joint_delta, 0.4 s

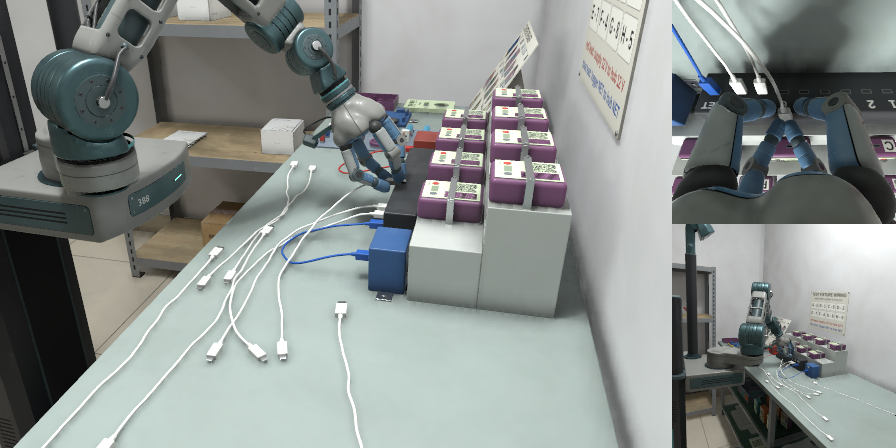R joints 44 -102 32 108 30 15 -3, 561 191 893, 59 3 -81, 54 73 42, 20, tips 0 -28 158, 31 0 158, 0 11 158, -9 0 158. Torso joints 576. Base. Camera 743 -795 1276, -26 86 -44, 96 28 -1

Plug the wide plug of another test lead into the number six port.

R499501501499499501500480t500507500i489500500m500495499r501500499 B500500500
